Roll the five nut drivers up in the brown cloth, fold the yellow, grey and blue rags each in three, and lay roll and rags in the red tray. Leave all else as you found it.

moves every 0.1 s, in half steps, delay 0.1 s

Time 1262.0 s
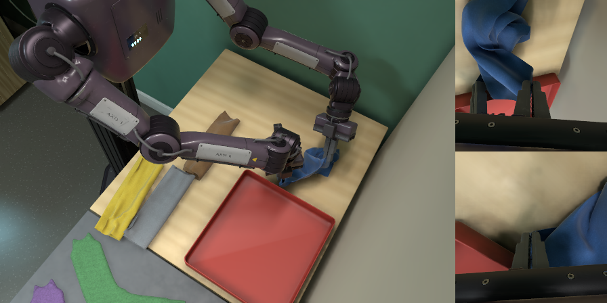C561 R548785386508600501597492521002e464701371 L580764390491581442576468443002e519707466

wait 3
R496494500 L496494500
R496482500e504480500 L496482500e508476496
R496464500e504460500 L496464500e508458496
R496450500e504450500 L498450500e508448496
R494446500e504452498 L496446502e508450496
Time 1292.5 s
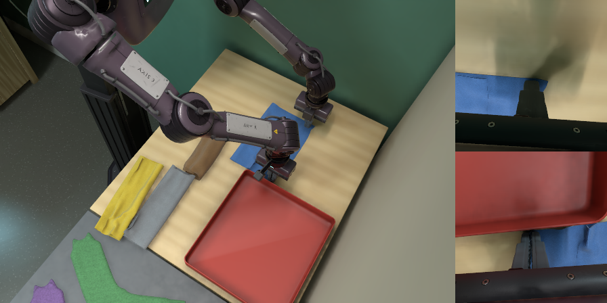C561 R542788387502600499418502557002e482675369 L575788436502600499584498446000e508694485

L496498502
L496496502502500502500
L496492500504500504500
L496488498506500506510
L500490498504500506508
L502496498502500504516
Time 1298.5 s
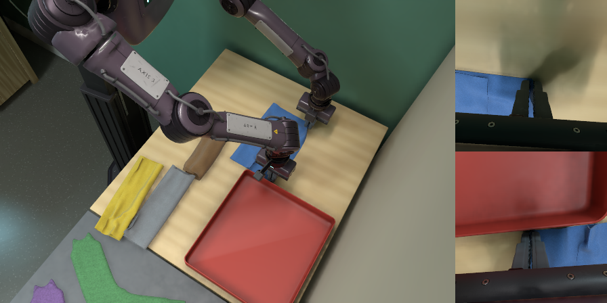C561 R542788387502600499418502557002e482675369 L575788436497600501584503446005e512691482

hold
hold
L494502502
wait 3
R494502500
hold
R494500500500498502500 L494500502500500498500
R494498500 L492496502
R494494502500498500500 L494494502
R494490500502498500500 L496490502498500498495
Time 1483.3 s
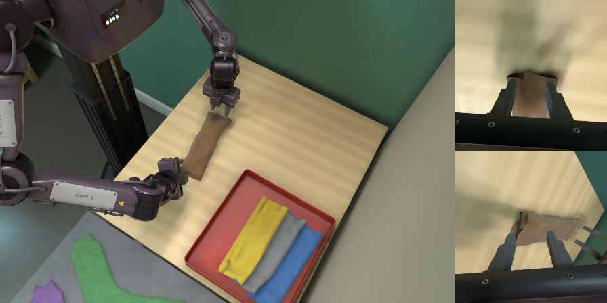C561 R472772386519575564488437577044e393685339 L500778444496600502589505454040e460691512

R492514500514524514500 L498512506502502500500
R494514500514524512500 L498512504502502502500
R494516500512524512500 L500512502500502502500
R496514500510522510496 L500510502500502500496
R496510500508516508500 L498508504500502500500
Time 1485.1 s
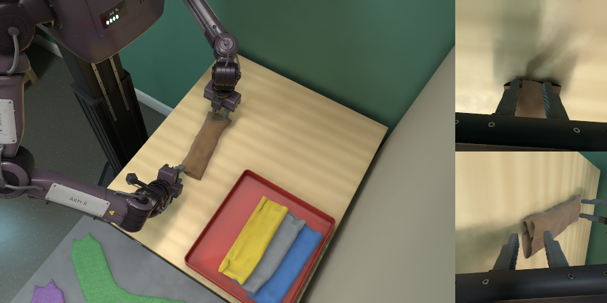C561 R470780387531564570525423559035e390689344 L500784445494600503587507451033e463692512

R506504512508500498500 L500504502
R506504512506500498500 L498504502
R506504514504500498500 L498504500
R506504514504500498495 L498504500
R506504514 L500504502
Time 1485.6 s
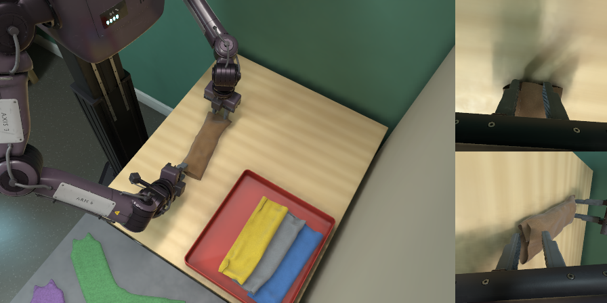C561 R472781391532560574524420555025e394691346 L500785445494600503587507451033e464692512

R506504514 L500504502
R504504514 L498504500
R504504514 L498504500
R504502514 L500504502
R502502512500500500497 L500504502
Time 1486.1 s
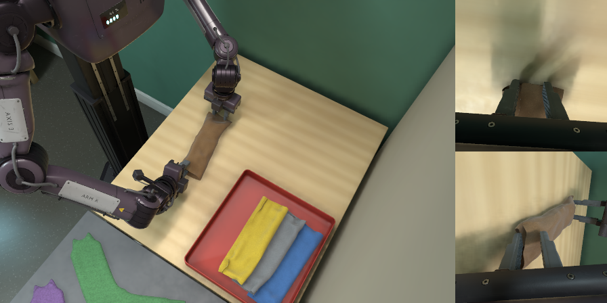C561 R474782394532559574524419554024e396693348 L501787445494600503587507451033e465692512

R502502510
R502502506 L498502500
R500500504
hold
L498500502
hold
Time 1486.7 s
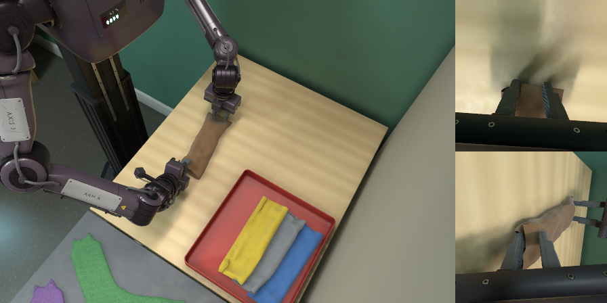C561 R475783396532559574524419554021e396693349 L501787445494600503587506451033e466692512

hold
R500498500500500500497 L500500500500500502497
R498498502500500500496 L500500500500500502495
R498500502500500498508 L500500500
L500500500
L500500500500500500497
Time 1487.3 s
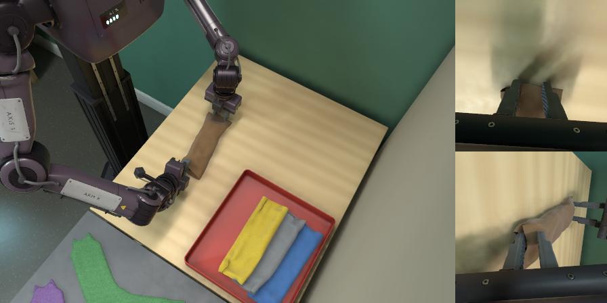C561 R475783396532559574523419554018e396693349 L501787445494600503587507451027e465693511

R500498502500500500491 L502500500500500500495
R500498500500500500491
R500498500500500500497 L502500500500500500497
L502500498
R498500502 L502500498500500500496
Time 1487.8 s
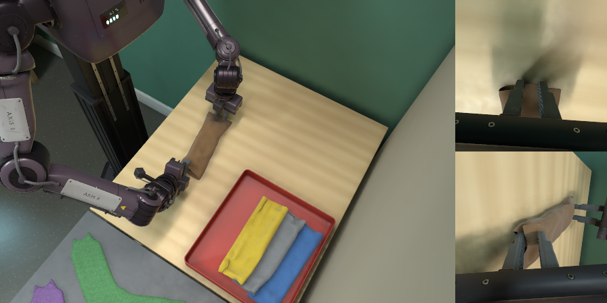C561 R475783396532559574523419554012e396693349 L502787445493600503587507451020e465693510

R498500502500500500508 L502500500
R498500502500500500507 L502500500500500500497
L502500500
R500498502500500500495 L502500500500500500497
L502500498
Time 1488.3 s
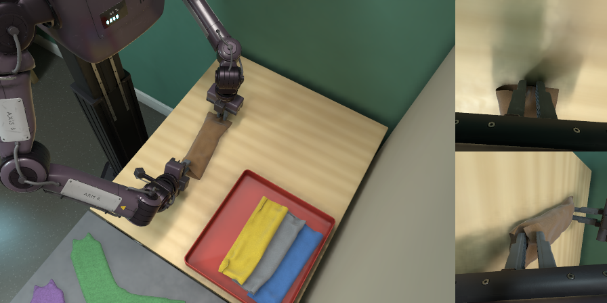C561 R475783396532559574523419554014e396693349 L502787444493600503587508451013e465694510

R500498500498500500497 L502500498500502500497
L504500498
R498500500500500500497 L502500500500500500497
L502500500
L502500500
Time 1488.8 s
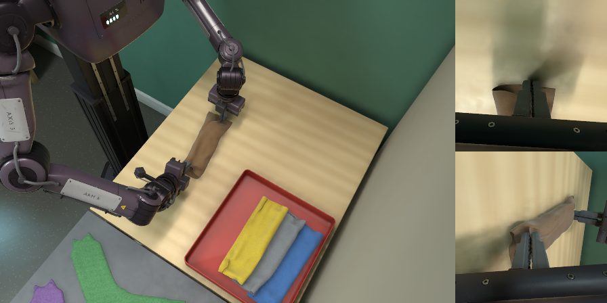C561 R475783396532559574523419554002e396693349 L503787443493600503587508451002e466694509

hold
L500500500
L500500500500500500505
hold
hold
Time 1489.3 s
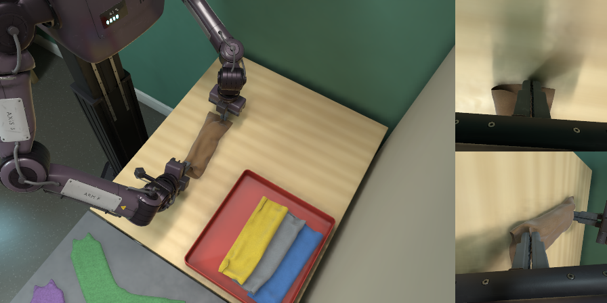C561 R475783396532559574523419554002e396693349 L504787443493600503587508451002e466695508

hold
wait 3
R498496502 L498498500
R498492500 L498496500
R500488500 L498492498
R502486500 L498490498e490502496
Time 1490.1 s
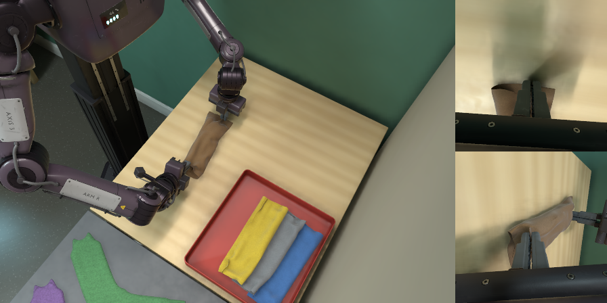C561 R475782396532559574523419554002e396693349 L504787443493600503587508451002e466695508

R502484498 L500488498500500498500e488502496
R502484496 L500488498e492500496
R504484498500500498500 L500488498e496500496
R506484498 L500488496
R504484498 L502488498
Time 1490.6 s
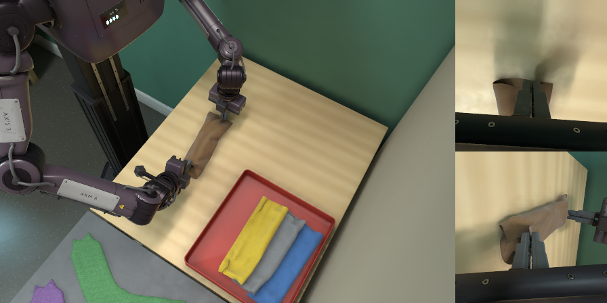C561 R476778395532559574523419554002e394692348 L504784442494600503587507451002e463695507

R506484496 L502490498
R506486496 L502490498
R506486496 L502490496
R508486496 L502490496
R510488496 L502492496
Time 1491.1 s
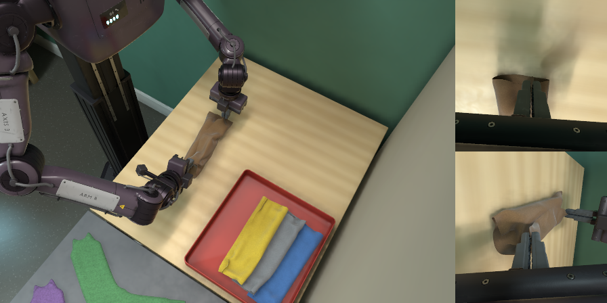C561 R478774394532559574523419554002e394691347 L505781441494600503587507451002e462695506

R510488496 L504492496
R510488496 L504492498
R510488496 L504492498
R510488496 L504494498
R508492496 L502496498
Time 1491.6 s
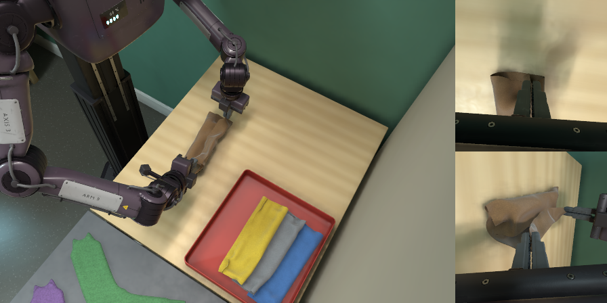C561 R481771393532559574523419554002e396691346 L506779440494600503587507451002e460696504

R506494498 L500496498
L500498500
hold
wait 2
R496500502 L498498502
R494500504 L496498502500498500500
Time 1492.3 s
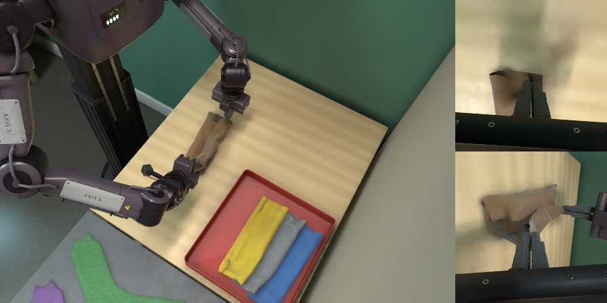C561 R483770392532559574523419554002e397691345 L507779439494600503587507451002e460696503

R490502504e496496494 L494498504
R486502504 L494498506
R484502506 L494498506
R484504508 L492498506
R486504506 L492500506
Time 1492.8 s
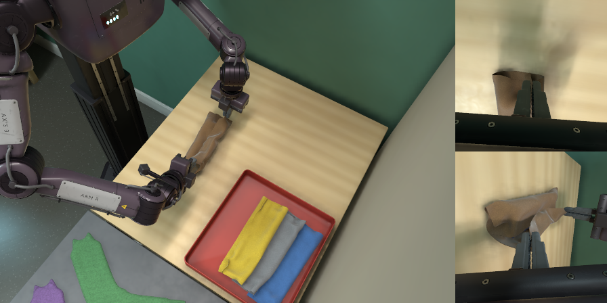C561 R480771393532559574523419554002e394690345 L506778440494600504587507452002e459696504

R486504506 L492500506
R486506506 L490500506
R484506506 L490500506
R484506508 L490500506
R486506508 L492498506500500498500
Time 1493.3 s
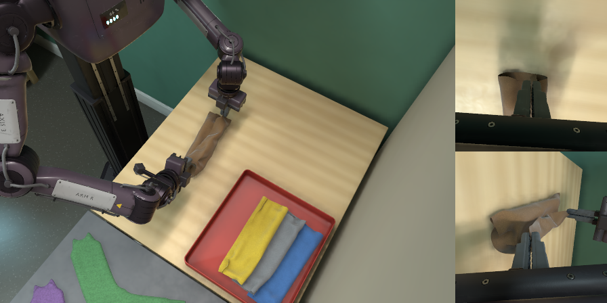C561 R476773394532559574523419554002e392690345 L504778442494600503587507452002e459695506

R488506508500500502500 L492498506
R488506506 L492500506
R488506506 L490502504
R486508506 L490502504
R486508506 L490502506
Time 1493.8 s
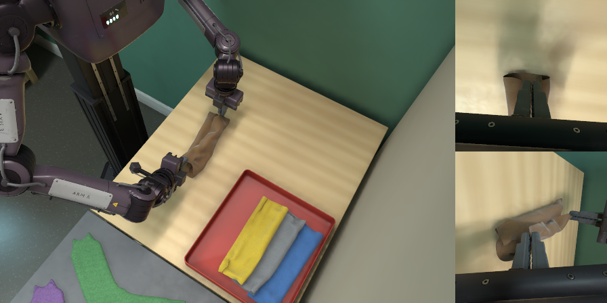C561 R473774396532559574524419554002e390690346 L502779443495600504587506452002e460693509

R486508506 L492502506
R488508506 L492502504
R490508506 L492502504
R492506504 L492502504
R494504504
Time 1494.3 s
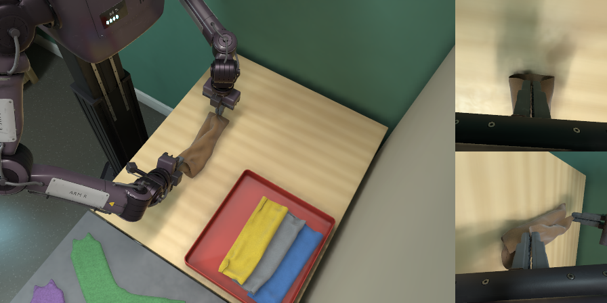C561 R470777397532559574524419554002e388691347 L500779444495600504587506452002e460692511

R496502502 L496500502
L498500502
hold
hold
L498500502
R498502500 L496500502
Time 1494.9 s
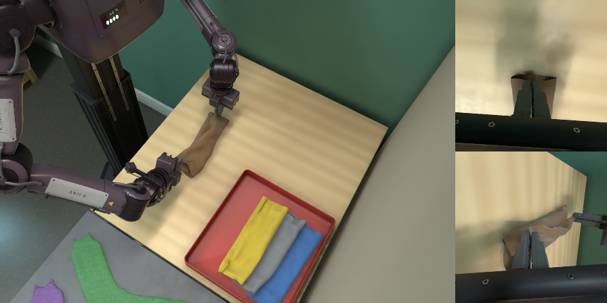C561 R469778397532559574524419554002e388691347 L499780444495600504587506452002e461692512

R496502500 L492502504
R494502502 L492502506
R492504502 L492502506
R492504502 L492502506
R492504500 L492502506
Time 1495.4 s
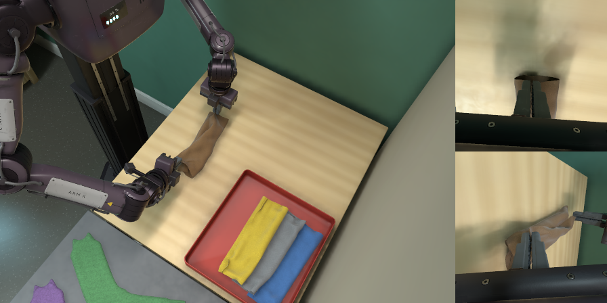C561 R468779397532559574524419554002e388691347 L497780445494600504587507452002e461691513

R494504500 L492502506500500502500
R494504502 L490502506
R492504502500500498500 L490502506
R492504502 L490502506
R492504500 L490502506
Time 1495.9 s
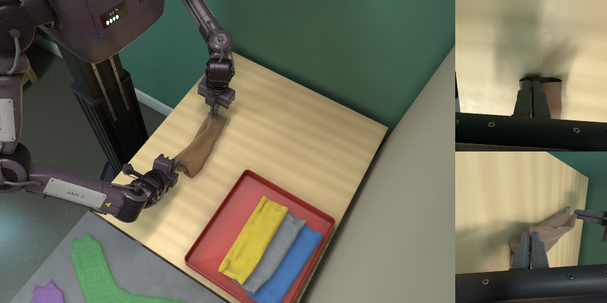C561 R467780397532559574523419554002e387691347 L495781446494600504587507452002e461690514

R494502500 L492502506
R494502500 L492500506
R496502502 L494500506
R496502502 L496500504
hold
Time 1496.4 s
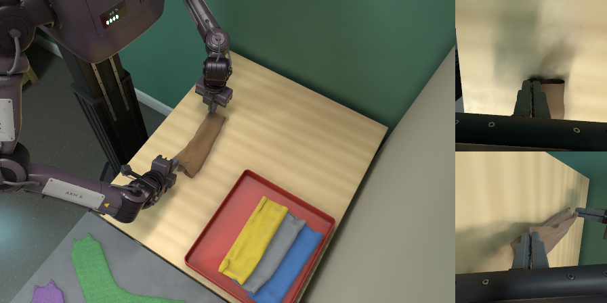C561 R466781397532559574523419554002e387691348 L494782448494600504587507452002e461689516

L498500500
hold
hold
R498500500 L498500502500502500500
R498502500 L496502502
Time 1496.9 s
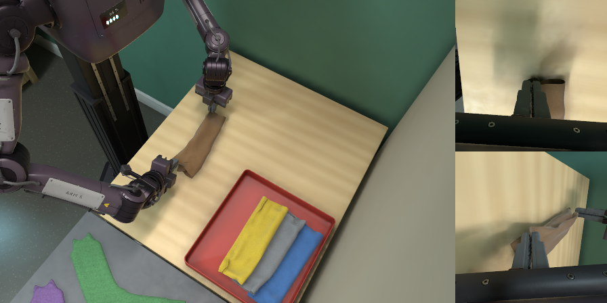C561 R465781397532559574523419554002e387691348 L493782447494600504587507451002e461689516

L496502504
R500504500 L494504504
R500506500 L494506504
R498506502 L496506504
R498504502 L496506502
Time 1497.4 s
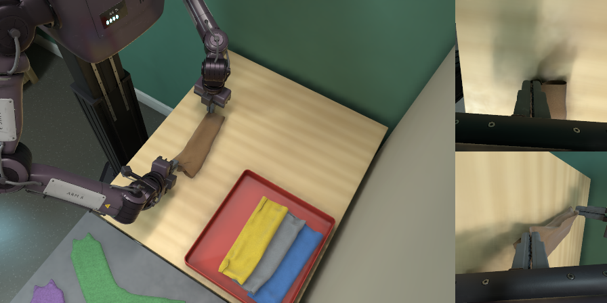C561 R466782397532559574523419554002e388691348 L492783448494600504587507451002e463688517

R500504500 L496506502
R502506500 L496506502
R500506500 L496506500
R500504500 L498506500
R502504500 L498506500
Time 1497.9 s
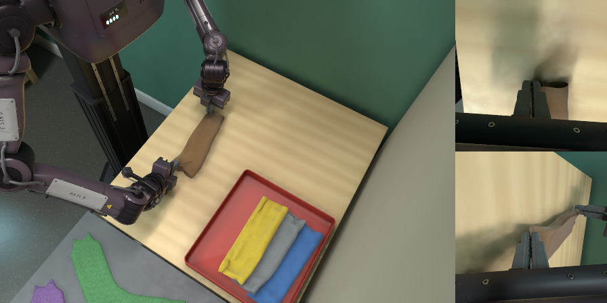C561 R466784397532559574523419554002e389692348 L492785448494600504587507451002e464688518

R502504500500500502505 L496506502
L498504502
hold
hold
L498500502
hold
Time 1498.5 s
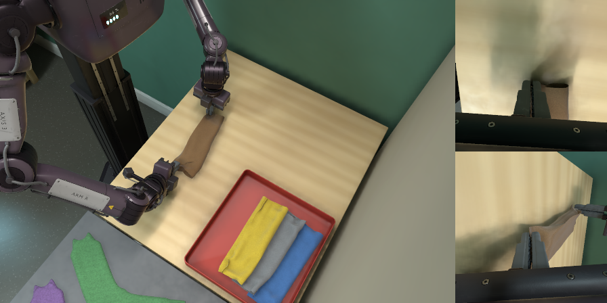C561 R466785397532559574524419554002e390692349 L492786448494600504587507451002e465689517

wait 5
R498500502500500500510 L498500502500500498510
R500498504500500500505 L498500502500500498505
R500498504498500500506 L498500502500500500507
R500496502 L496500504
R500496502500500498503 L496498504500500500504
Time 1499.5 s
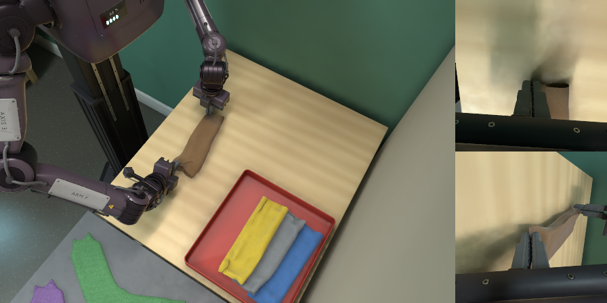C561 R466784397532559574524419554009e390692349 L491786448494600504587507451007e465688518

L496498502
R498498502500500500510 L496500502498500500503
R500496502 L496500502
L496498502500500500504
R498498500 L496498502
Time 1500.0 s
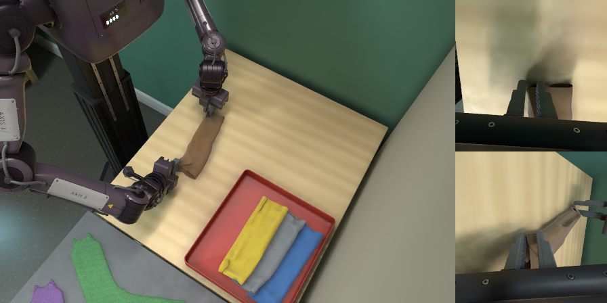C561 R467784397532559574523419554015e390692349 L491786448494600503587507451014e465688519

R496498498500500500503 L496498504500500500503
R496498496 L496498504
R496498494 L496498506500500498504
R496498492 L496496506
R494498492
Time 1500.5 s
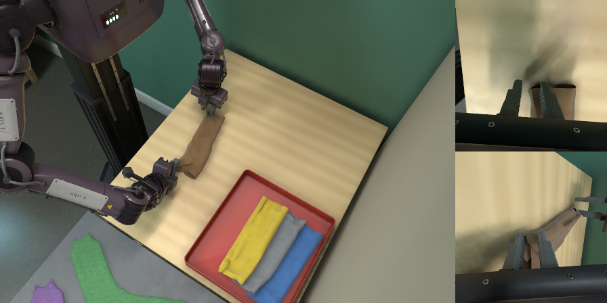C561 R466783396532559574523419554018e389692348 L490786449494600503587507451025e465687520

R494496492 L498494504
R494496490 L500492506
R494496490 L500488506
R494496488 L502484506
R492494488 L502482504
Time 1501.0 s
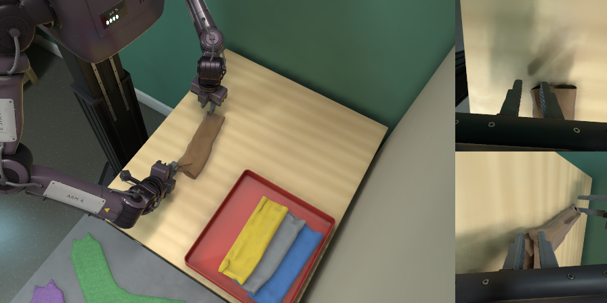C561 R465783394532559574523419554018e388691347 L490784450495600503587506451025e465686521

R492494488 L502484504
R494496492 L500486506
R496496494 L500488504
L500494502
hold
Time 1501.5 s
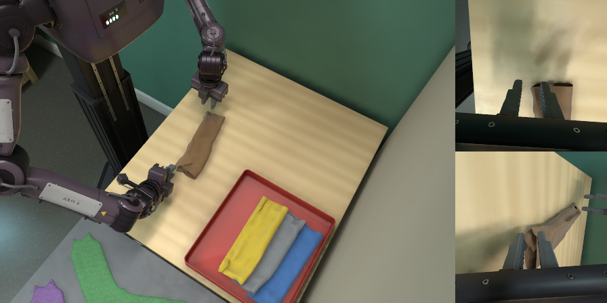C561 R463782390532559574523419554018e387690346 L491780451495600503587506451025e462685522

hold
hold
R500496500496496498503 L500498500500500500503
R500490500492490496506 L500494500500500500509
R502486498490484494500 L502490500498498500500
R502482498486478492508 L502488500498498500515
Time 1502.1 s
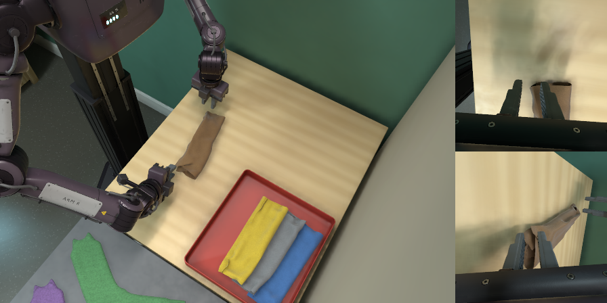C561 R464781390530560574520420557020e387689345 L491779451495600503587506451025e461685521

R504480498484476492500 L504488500500498498500
R504478498482474490504 L504488500500498498515
R504478498482474490500 L504488498
R504480498482474490504 L502488498500496498506
R502482498482472490500 L504488498
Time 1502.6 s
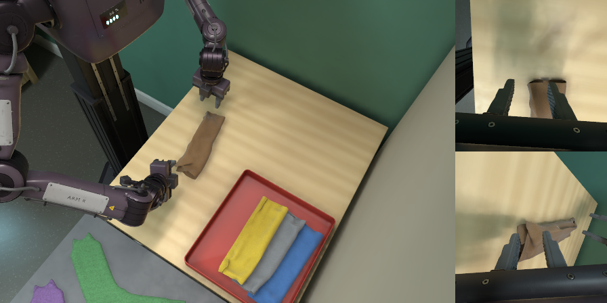C561 R465776389520569569499429571032e390686340 L492776451495600502588505452046e459684521

R502486500484472492504 L504490498498498500507
R504488498484474492500 L504492498498498500500
R504490498482474490507 L502494498500496498504
R504494498482474490500 L504496498
R504496500482474490507 L504496498500498498503
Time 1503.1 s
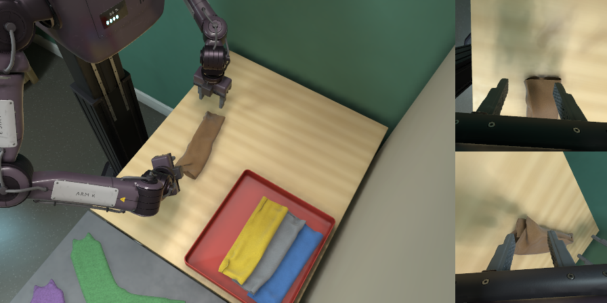C561 R466772388510579561474443578047e394684337 L493773450496600502589504455063e458684521

R504498500482474490500 L502496498
R504498502482472490508 L502498496498498498504
R506498502482472490500 L504498496
R506498504482474492507 L504498496500498500504
R506498504482474492500 L502498496500498500500
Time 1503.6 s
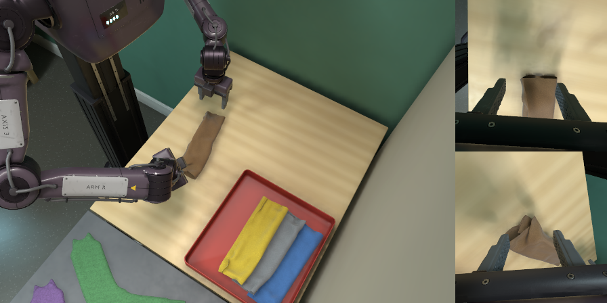C561 R468772388504587549449460576062e399683336 L494773449498600501590503457070e458685521

R506498504482474490507 L500498496498498498504
R506498504482474490500 L500496496
R506498504482474490508 L500498494500500500503
R506498506482474490500e524496496 L502498492500498500500
R508498506482474490507 L502498494500498498504
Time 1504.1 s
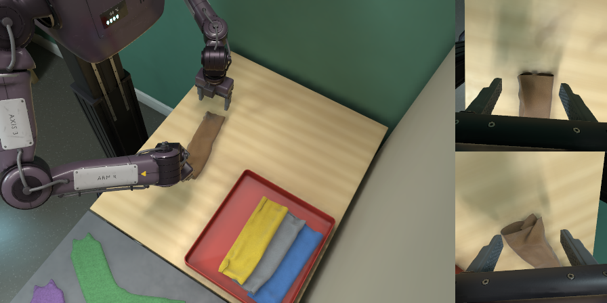C561 R470771389501594534428477566084e405683336 L495772447498600501591502458081e458685520

R508498506482474490500 L502498494
R508498508482474490506 L500498494498498498503
R508498508484476492500 L500500494
R506500506486478492503 L500500496
R504500506488482494500 L500498496
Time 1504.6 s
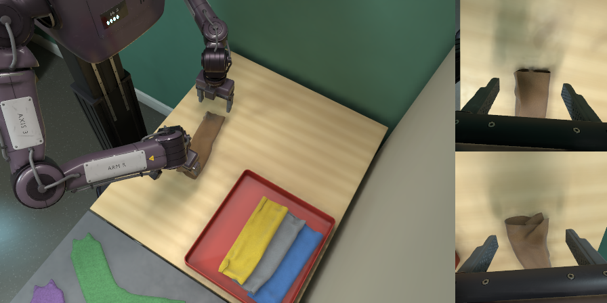C561 R472771391504598519413494548097e411683336 L496772445500600500592500460088e460686519

R502498504492488496500 L500498496
R500498502496494498500 L498500498500498500500
L498500500
hold
hold
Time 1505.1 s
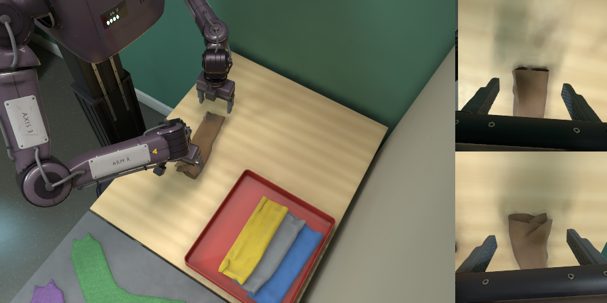C561 R473771391506599513408500540100e413683336 L496772444499600500592501460088e459687518

R500504500 L498502500
R500510500 L498508498
R500516502 L496514498
R500520500 L496518496500500498497
R500522500 L498522496
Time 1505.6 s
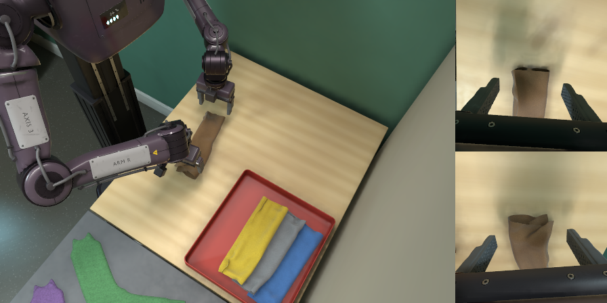C561 R474773391506599513408500540100e413684337 L496774444499600500592501460088e461687519

R500524500 L498524496
R498526500 L496524498
R498526500 L496524498
R500526500 L496524498
R500526500 L496524498
